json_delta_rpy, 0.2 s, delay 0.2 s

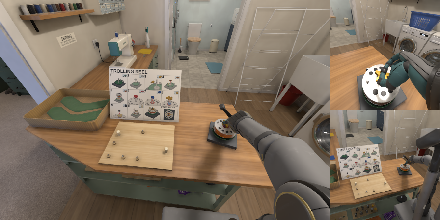R 507 -100 106, 52 25 -82, 45 -89 1, 6, tips 15 25 90, 15 50 92, 5 38 52. Base. Camera 24 166 566, 76 7 -64, 9 -100 0

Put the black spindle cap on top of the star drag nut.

{"arm": {"position": {"x": -0.1, "y": 0.0, "z": -1.6}, "grip": 0.00}}
